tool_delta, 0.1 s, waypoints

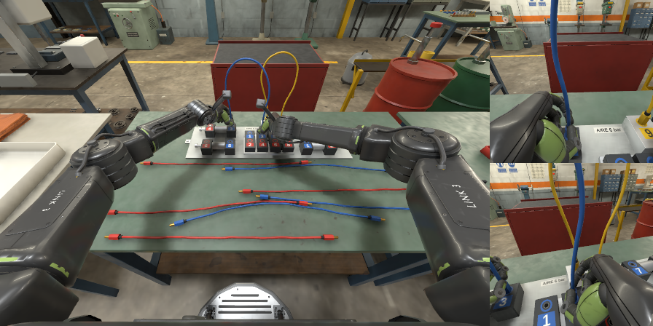R 65 464 599, -51 77 38, 51 -9 86, 0, tips 20 38 103, 20 58 105, 7 44 64, -10 41 57, -22 40 52. L -52 464 646, 56 80 22, 26 8 -96, 0, tips 20 -39 103, 21 -57 106, 6 -45 63, -10 -42 57, -22 -42 51. Base. Head 0 49. Camera 529, 0 75 66, 100 0 0

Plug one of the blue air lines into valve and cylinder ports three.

R495501505501500501500t498507498i500492497m500500501r500500500l500500499 L494499504498499498500t498495499i499509497m500500501r499500500l500500500 B500499500
